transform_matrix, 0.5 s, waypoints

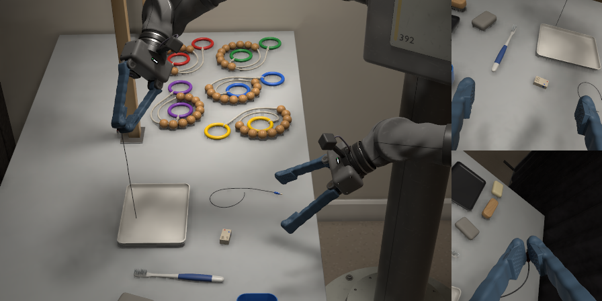R 721 -371 326, 86 20 -48, 52 -40 76, 3. L 574 -95 149, 43 -68 -60, -82 -57 6, 124. Camera 1578 447 1146, -66 -45 -61, -55 84 -3
right matrix: 0.034 0.517 0.856 0.721 0.895 -0.397 0.204 -0.371 0.445 0.759 -0.476 0.326; gripper: 0.003
left matrix: 0.381 -0.818 0.431 0.574 -0.462 -0.572 -0.678 -0.095 0.801 0.059 -0.596 0.149; gripper: 0.124

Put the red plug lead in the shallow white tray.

right matrix: 0.036 0.513 0.858 0.728 0.897 -0.395 0.198 -0.376 0.440 0.763 -0.474 0.325; gripper: 0.000
left matrix: 0.263 -0.883 0.389 0.571 -0.494 -0.469 -0.732 -0.083 0.829 0.000 -0.560 0.159
